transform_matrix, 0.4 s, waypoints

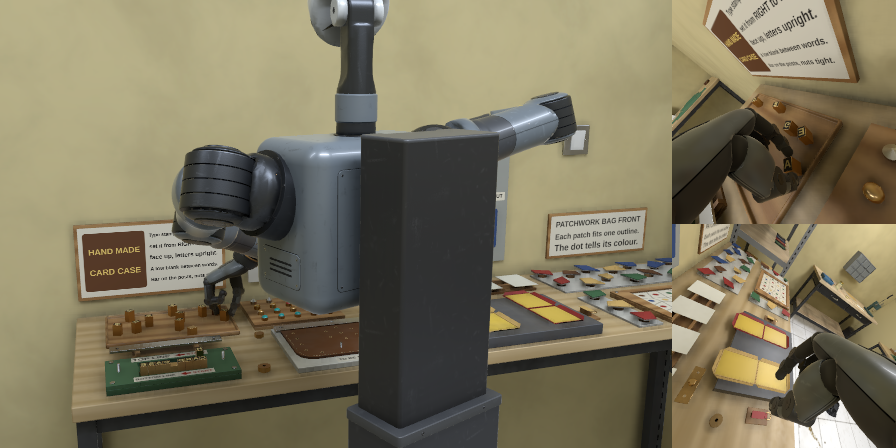R 318 -457 223, 1 0 -100, -65 -76 0, 12, tips 16 26 123, 25 66 125, 6 44 75, -13 40 67. L 634 -88 32, 1 1 -100, -69 -72 -1, 11, tips 17 -27 123, 25 -65 125, 6 -44 75, -13 -41 67. Base. Camera -787 705 578, 77 -61 -21, -62 -78 0
right matrix: 0.763 -0.646 0.009 0.318 -0.646 -0.763 -0.001 -0.457 0.007 -0.005 -1.000 0.223; gripper: 0.012; thumb: 0.016 0.026 0.123; index: 0.025 0.066 0.125; middle: 0.006 0.044 0.075; ring: -0.013 0.040 0.067
left matrix: 0.720 -0.694 0.008 0.634 -0.694 -0.720 0.009 -0.088 -0.001 -0.012 -1.000 0.032; gripper: 0.011; thumb: 0.017 -0.027 0.123; index: 0.025 -0.065 0.125; middle: 0.006 -0.044 0.075; ring: -0.013 -0.041 0.067
base: 0.000 0.000 0.000

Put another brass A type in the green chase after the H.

right matrix: 0.763 -0.646 0.009 0.318 -0.646 -0.764 -0.001 -0.457 0.007 -0.005 -1.000 0.223; gripper: 0.013; index: 0.025 0.067 0.125; middle: 0.006 0.044 0.074
left matrix: 0.720 -0.694 0.008 0.635 -0.694 -0.720 0.009 -0.088 0.000 -0.012 -1.000 0.031; gripper: 0.005; thumb: 0.017 -0.029 0.123; index: 0.024 -0.057 0.125; middle: 0.006 -0.044 0.074; ring: -0.013 -0.041 0.066
